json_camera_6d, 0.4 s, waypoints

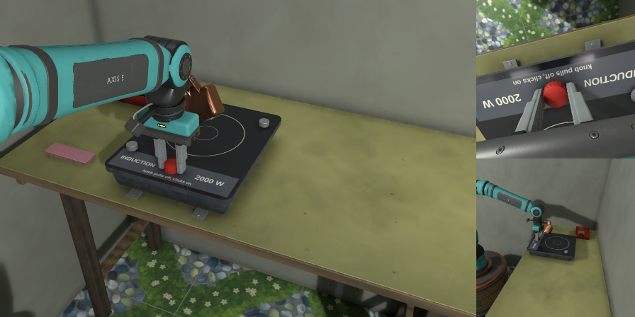R -135 11 927, -2 81 59, -93 -24 30, 33. Base. Camera 639, 1 -80 -59
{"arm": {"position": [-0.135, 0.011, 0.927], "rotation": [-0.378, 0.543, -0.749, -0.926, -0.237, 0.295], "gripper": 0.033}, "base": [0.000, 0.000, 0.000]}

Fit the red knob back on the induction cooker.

{"arm": {"position": [-0.136, 0.022, 0.934], "rotation": [-0.378, 0.546, -0.747, -0.926, -0.236, 0.296], "gripper": 0.023}, "base": [0.000, 0.000, 0.000]}
